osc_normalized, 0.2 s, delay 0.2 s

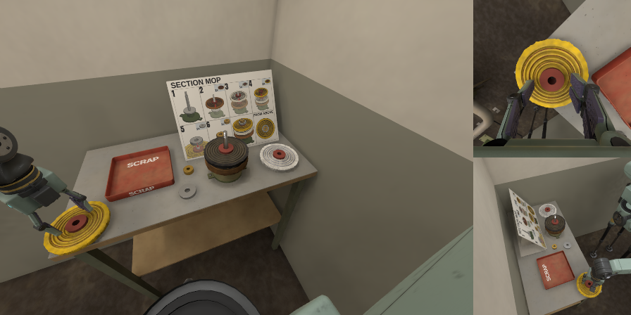R 635 258 882, 0 0 -100, 68 -73 0, 64. Camera 230 -37 1315, 66 -32 -68, -44 -90 0

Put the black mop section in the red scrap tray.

[0.003, -0.115, 0.262, 0.000, 0.000, 0.000, -0.07]
